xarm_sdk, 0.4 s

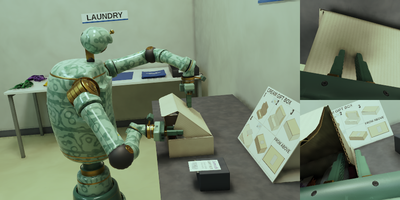R 464 -164 129, 100 -9 -2, -9 -99 -10, 24. L 539 80 173, -1 0 -100, 1 -100 0, 24. Base. Camera 347 -1405 638, -1 96 -27, 100 -1 -8
right.set_servo_cartesian([464.0, -163.8, 128.7, -103.9, -84.2, -81.3])
right.set_gripper_position(184)
left.set_servo_cartesian([539.4, 79.7, 173.1, 179.7, 0.5, 0.4])
left.set_gripper_position(182)
base.move(0.0, 0.0, 0.0)

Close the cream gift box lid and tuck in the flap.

right.set_servo_cartesian([447.1, -164.9, 128.7, -104.3, -84.2, -80.4])
left.set_servo_cartesian([539.0, 79.6, 172.4, 179.7, 0.5, 0.4])
base.move(-0.1, 0.0, 0.0)
